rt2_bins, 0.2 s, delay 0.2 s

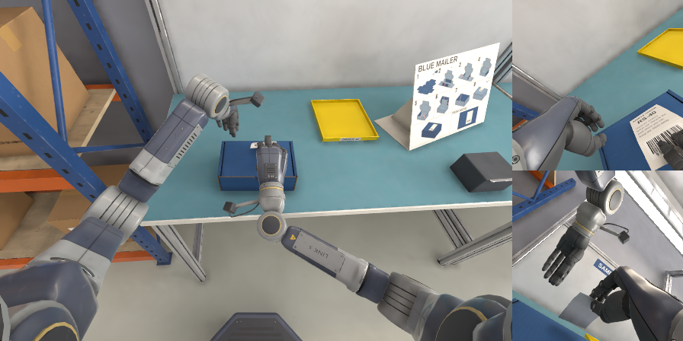R 564 -20 1067, 93 1 -38, 38 0 93, 0, tips 14 41 124, 24 50 126, 5 52 125, -10 43 56, -22 42 51. L 637 70 1062, 3 -8 -100, -100 -1 -3, 10, tips 15 -34 124, 21 -59 125, 4 -59 125, -12 -60 122, -28 -62 109. Base. Head 0 52. Camera 110 0 1534, 62 0 -79, 0 -100 0

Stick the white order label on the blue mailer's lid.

0 130 128 124 137 128 126 255 128 128 128 128 128 128 128 128 128 128 128 128 128 128 128 128 126 127 128 128 128 229 128 128 128 128 128 128 128 128 128 128 128 128 128 128 128 128 128 128 128 128
